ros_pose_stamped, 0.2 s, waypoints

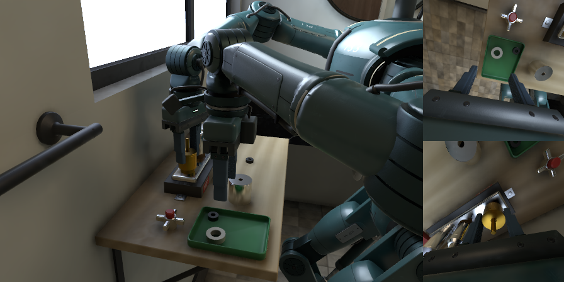R 443 145 87, -2 1 -100, 33 94 0, 41. L 320 314 129, -1 0 -100, 1 -100 0, 64. Base. Camera 229 762 392, 23 -89 -38, -97 -25 1
right_pose: {position: {x: 0.4435, y: 0.1445, z: 0.0875}, orientation: {x: -0.166, y: -0.986, z: -0.002, w: 0.008}}
right_gripper: {position: 0.0409}
left_pose: {position: {x: 0.3196, y: 0.3136, z: 0.1292}, orientation: {x: -1.000, y: -0.003, z: 0.005, w: 0.002}}
left_gripper: {position: 0.0637}
base: {forward: 0.0000, left: 0.0000, turn_left: 0.000}

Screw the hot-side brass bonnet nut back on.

right_pose: {position: {x: 0.4463, y: 0.1457, z: 0.0866}, orientation: {x: -0.166, y: -0.986, z: -0.003, w: 0.004}}
right_gripper: {position: 0.0529}
left_pose: {position: {x: 0.3201, y: 0.3139, z: 0.1287}, orientation: {x: -1.000, y: -0.004, z: 0.005, w: 0.002}}
base: {forward: 0.0002, left: 0.0000, turn_left: 0.000}
